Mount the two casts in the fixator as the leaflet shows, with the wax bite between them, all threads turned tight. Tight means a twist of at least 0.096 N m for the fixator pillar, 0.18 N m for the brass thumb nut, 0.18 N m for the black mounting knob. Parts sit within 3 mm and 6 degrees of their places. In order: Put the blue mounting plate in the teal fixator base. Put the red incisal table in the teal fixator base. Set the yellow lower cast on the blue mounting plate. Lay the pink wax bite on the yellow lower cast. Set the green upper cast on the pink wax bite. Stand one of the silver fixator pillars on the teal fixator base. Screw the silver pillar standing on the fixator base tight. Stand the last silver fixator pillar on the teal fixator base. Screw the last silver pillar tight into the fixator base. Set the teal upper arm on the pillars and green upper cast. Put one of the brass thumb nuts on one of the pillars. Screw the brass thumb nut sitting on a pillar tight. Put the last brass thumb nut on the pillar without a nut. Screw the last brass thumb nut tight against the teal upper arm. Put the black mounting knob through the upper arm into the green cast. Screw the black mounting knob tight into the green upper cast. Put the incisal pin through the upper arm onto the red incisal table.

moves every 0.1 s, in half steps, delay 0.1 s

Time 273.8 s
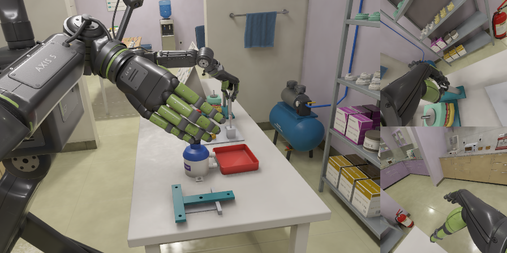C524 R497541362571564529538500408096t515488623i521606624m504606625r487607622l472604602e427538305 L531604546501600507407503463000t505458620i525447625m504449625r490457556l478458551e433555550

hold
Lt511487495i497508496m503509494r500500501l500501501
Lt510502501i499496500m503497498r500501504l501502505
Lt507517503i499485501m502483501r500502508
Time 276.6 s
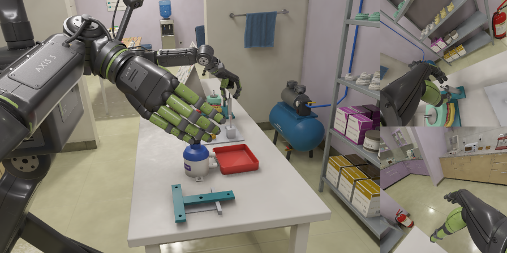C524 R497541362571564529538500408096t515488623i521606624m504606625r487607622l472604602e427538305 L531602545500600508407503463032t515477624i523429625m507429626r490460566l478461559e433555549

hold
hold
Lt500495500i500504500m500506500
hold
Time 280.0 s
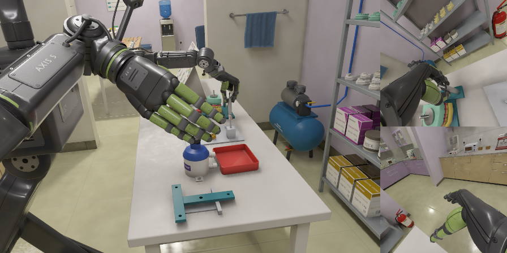C524 R497541362571564529538500408096t515488623i521606624m504606625r487607622l472604602e427538305 L531604545500600508407503463010t515472624i524445625m506450625r490458556l478458551e433556549

Lt500504500i500496500m500495500r500501500
Lt501506500i500489500m501487500r500501502l500501502
Li500491500m501484500r500501504l500501503
Lt501500500m500490500l501502505
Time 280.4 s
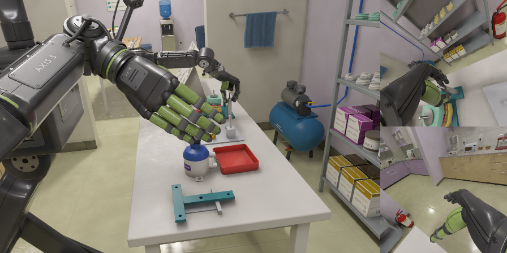C524 R497541362571564529538500408096t515488623i521606624m504606625r487607622l472604602e427538305 L531604545500600508407503463024t515478624i524438625m506440625r490459557l478459552e433556549

L496498501t500494500m500497500r500501506l500501503
Lt500493500m500501500l501502503
Lr500500504l501501503
Lr500500502
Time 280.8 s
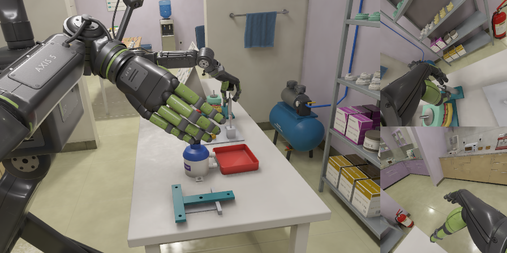C524 R497541362571564529538500408096t515488623i521606624m504606625r487607622l472604602e427538305 L531604545500600508407503463024t515474625i524435625m506434625r490460564l478461557e433556549

Lr500500502l500500502
Lt500498500
hold
Lt499497499
L498498501
L498500504
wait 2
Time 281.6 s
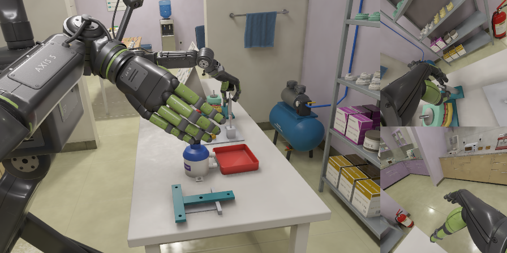C524 R497541361571564529538500408096t515488623i521606624m504606625r487607622l472604602e427538305 L531604545500600508407503463023t515473624i524435625m506434625r490460566l478461559e433556549

Lt499497500
Lt500499500i500505500m500505500
L497498500
L496498498t500499500i500505500m500505500
Lt500499500i500505500m500505500
Li500505500m500505500
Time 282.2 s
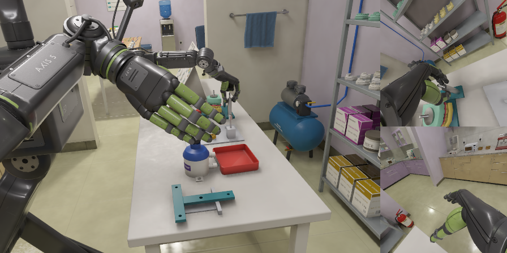C524 R497541362571564529538500408096t515488623i521606624m504606625r487607622l472604602e427538305 L531604545500600508407503463019t515473625i524440625m506439625r490460566l478461559e433556549

Li500506500m500505500
Li499506500m500505500
Li499501500m500505500
Lt500494499i499503499m500501499
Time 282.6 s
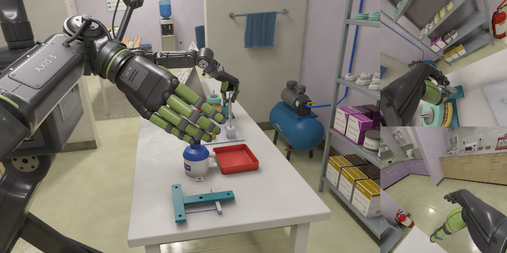C524 R497541362571564529538500408096t515488623i521606624m504606625r487607622l472604602e427538305 L531604545500600508407503463013t515473625i524445626m507445626r490460566l478461559e433556549

Lt501487497i499506497m499503497r500499498l501500498
L496498498t501485496i499507497m499504497r500500497
Li498507497r500500497l501499497
Lt502487497i498509497m500506498r500500497
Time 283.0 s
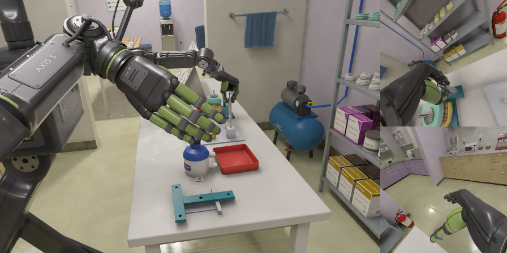C524 R497541362571564529538500408096t515488623i521606624m504606625r487607622l472604602e427538305 L530604545500600508407503463010t514470624i525445626m506446625r490460564l479461557e433556549

Lr500500497l501500498
Lm500505498r500500497l500500498
hold
Lr500500497l500500498
hold
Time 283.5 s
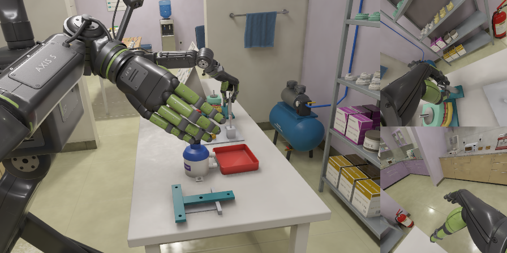C524 R497541362571564529538500408096t515488623i521606624m504606625r487607622l472604602e427538305 L530604545500600508407503463009t515470625i525445626m506446625r490460560l479460554e433556549

Lr500499498l500499498
L497498497
hold
Lt502486496i497509497r500499499l500499499
Lt502485495i497510496m499506497
Lt502483495i497511496m499507497
L499498498500504500500t503475491i496515494m499511494r499499499
L499496498500510500500t504472489i495516493m500512493
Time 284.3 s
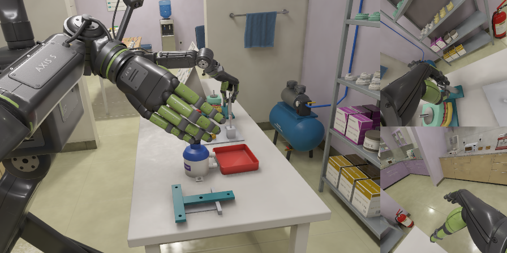C524 R497541362571564529538500408096t515488623i521606624m504606625r487607622l472604602e427538305 L530604545500600508407503463009t514470624i525445626m506447625r490459557l478459551e433556549

L499496498500514500500t504471489i495517493m500512494r499499499
L499496498498518501500t504473490i496516493m499511494r500499499
L499496496498518501500t503471489i495518492
L497496497500518500500m499511494
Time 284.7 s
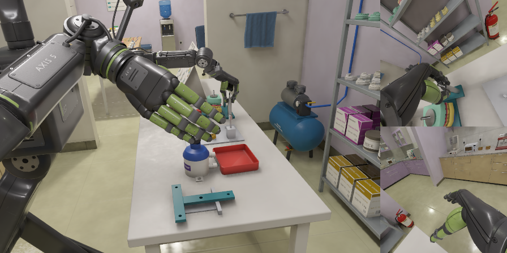C524 R497541362571564529538500408096t515488623i521606624m504606625r487607622l472604602e427538305 L530604545500600507404502472008t516469624i526446626m506448625r490458556l478458551e432556550

L499496498500512500500t502478493i497515494m501507497
Li501516494m501507496
L497496500500502500500t501479493m501506497
Lt500476491i497517493m500508496
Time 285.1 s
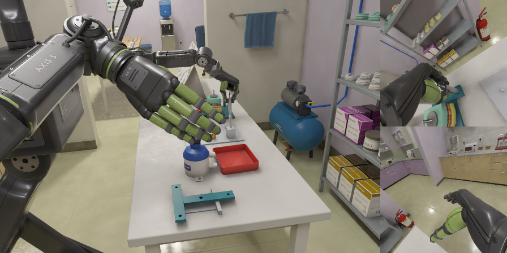C524 R497541362571564529538500408096t515488623i521606624m504606625r487607622l472604602e427538305 L530604545500600507402502480008t516470625i524444626m505448625r490457556l478458551e431556550

Lt500473490i496518492m500509495
L499498496500504500500t500471488i495519491m499510494
L499496496500510500500
L497496497501514502500
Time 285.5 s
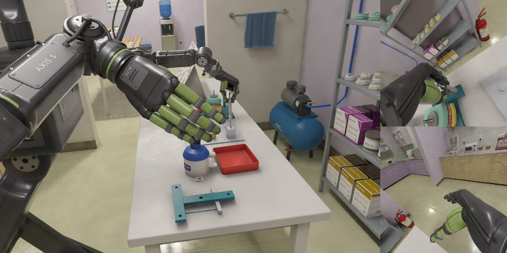C524 R497541362571564529538500408096t515488623i521606624m504606625r487607622l472604602e427538305 L530604545500600507402502482008t516469624i522444626m506449625r490457556l478458551e431556551

L500496500501516502500t499479493i500517493m501506497
L500496500500512500500t498480493
Lt497478492
Lt497475491m500508496e503492500
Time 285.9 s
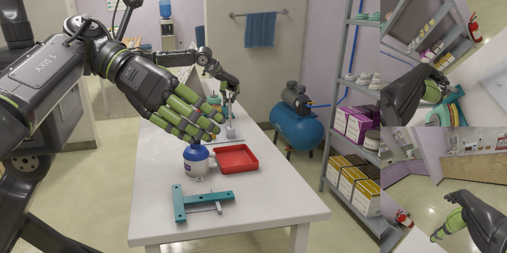C524 R496541362571564529538500408096t515488623i521606624m504606625r487607622l472604602e427538305 L530604545500600507400501492007t517469624i525445626m505449625r490457556l478458551e431556551

Lt497473489i494516493m500509495
Lt497471489i493517493
L499496498
L499496498500504500500
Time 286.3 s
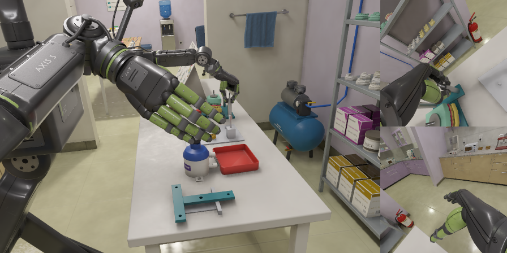C524 R497541362571564529538500408096t515488623i521606624m504606625r487607622l472604602e427538305 L530604545500600507400501492007t517469624i526446626m505449625r490457556l478458551e431555551

L499498498500508500500t497472489i496521491
L499496498500508500500
hold
Lt495472489
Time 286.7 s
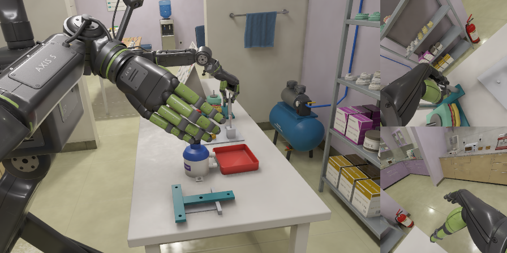C524 R497541362571564529538500408096t515488623i521606624m504606625r487607622l472604602e427538305 L530604545500600507400500496007t517469625i524444627m505449625r490457556l478458551e431555551

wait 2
Lt496485495i498510496m500504497
Lt501500500i500501500m500501500
Lt500502500i500498500m500498500
Lt500504500i499496500m500496500
L497498497t498508500i499487499m500485500r500501502l500501501
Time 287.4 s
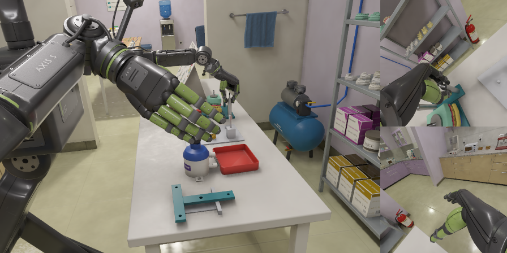C524 R497541362571564529538500408096t515488623i521606624m504606625r487607622l472604602e427538305 L531604545500600507400501497012t518472625i525443627m505447625r490457556l478458551e431555551

Lt497510499i499487498m500482499r500503503l501502503
Lt498503500i499492499m500487500r500502506l501502505
Lt498497500m501496501r500501504
Li500501500m501501501
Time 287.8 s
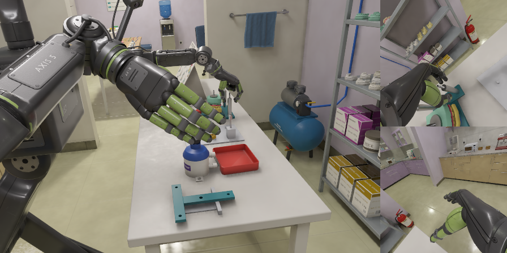C524 R497541361571564529538500408096t515488623i521606624m504606625r487607622l472604602e427538305 L531604544500600507400501497034t516479625i523430625m506430625r490460561l479461555e431555551

Lr500500502l500500502
Lr500500502
Lr500500502l500500502
Lr500500502
Lr500500502l500500502
Lr500500502
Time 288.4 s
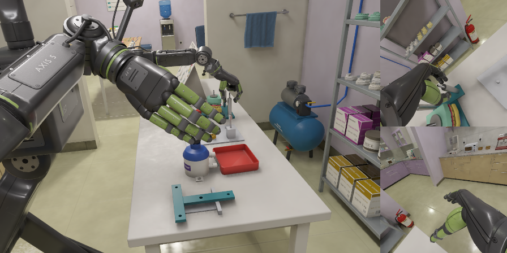C524 R497541362571564529538500408096t515488623i521606624m504606625r487607622l472604602e427538305 L530604544500600507400500497029t515475625i524431625m506431626r490460565l478461559e431555551

L498498501l501500501
hold
hold
L497498500
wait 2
Lt500504500i500495501m499504498
Lt500515502i498482503m499517486
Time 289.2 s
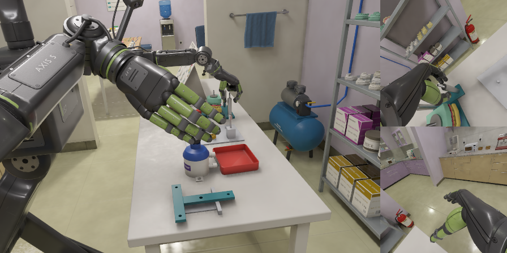C524 R497541362571564529538500408096t515488623i521606624m504606625r487607622l472604602e427538305 L530604545500600507400500497029t515475625i524431625m506432625r490460566l479461560e431555551

Lt500527501i495473501m499524468
Lt500531498i494472497m500518458
Lt500522496i494481495
Li496490497m501501482
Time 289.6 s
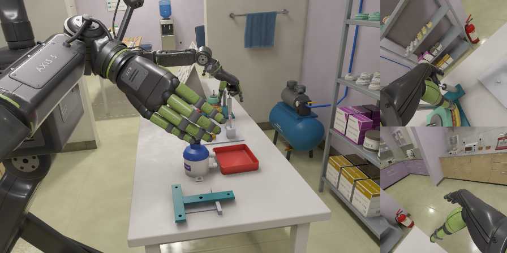C524 R497541362571564529538500408096t515488623i521606624m504606625r487607622l472604602e427538305 L530604545500600507400500497061t515505625i518401626m505456586r490460566l479461560e431555551

Lm501500492
hold
hold
L497476500t500488502i500507502
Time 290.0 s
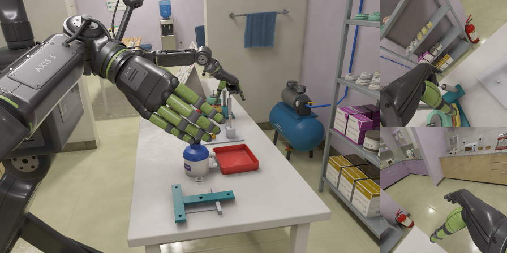C524 R497541362571564529538500408096t515488623i521606624m504606625r487607622l472604602e427538305 L530604545500600507400500497072t515512623i515394624m506456574r490460566l479461560e431555551

L496452495502502499500t500483502i500512502
L489438473504510492500t500485501i500512501
L479438445505518483500t500490500i500512500
L471456426507522479500t500490500i500511500
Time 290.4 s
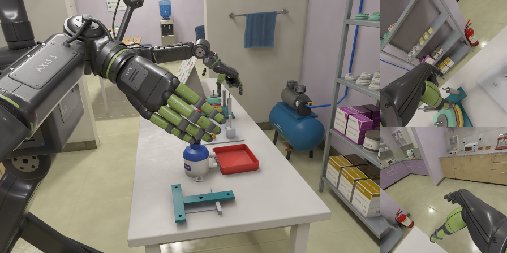C524 R497541362571564529538500408096t515488623i521606624m504606625r487607622l472604602e427538305 L529594541505599509400505502049t515496625i515407626m507457574r490460566l479461560e429552552

L468472413508522475500t500488500i500512500
L469480410508524475500t500495500i500511500
L469482407507526477500t500498500i500504500
L469482407506524475500t500499500i500503500e485504507
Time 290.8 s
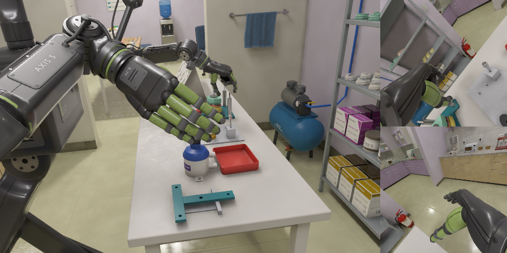C524 R496541362571564529538500408096t515488623i521606624m504606625r487607622l472604602e427538305 L524588521525596512405522521031t515486625i515422626m507457574r490460566l479461560e422553557

L467482408506524475500t500498500
L466482407504526476500t500499500i500503500
L469486407503526475500t501490498i501512498m500500498r500500498l500500498
L469488407502526473500t501498500i499500500m499500500r500500501l500501500
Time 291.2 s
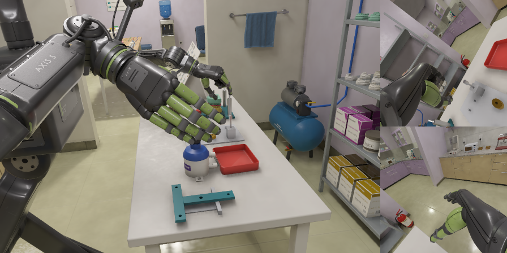C524 R497541362571564529538500408096t515488623i521606624m504606625r487607622l472604602e427538305 L518584500545589509417538540029t515484625i515425626m507457574r490460566l479461560e420555558

L469492410501524476500i499497500m500500501r500500501l500500501
L469492410501524476500m500500501r500500501l500500501
L470492409500524474500i500498500
L470496409499524473500t499501500
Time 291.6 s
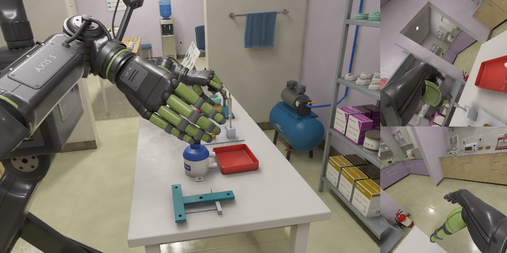C524 R497541361571564529538500408096t515488623i521606624m504606625r487607622l472604602e427538305 L512581479562578500434553554027t516482625i515424625m506457574r490460566l479461560e421562555

L469498410498526476500e516538475
L470496411499526493500
L474494413503524510500
L478494412506524521500
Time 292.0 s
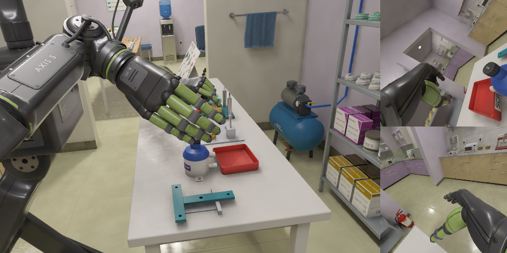C524 R496541361571564529538500408096t515488623i521606624m504606625r487607622l472604602e427538305 L506581459569571486452559565027t515483625i515424625m506457574r490460566l479461560e425569550

L480496414508524527500
L477494414508524527500
L474494413510524525500
L475498415513522526500e565448440
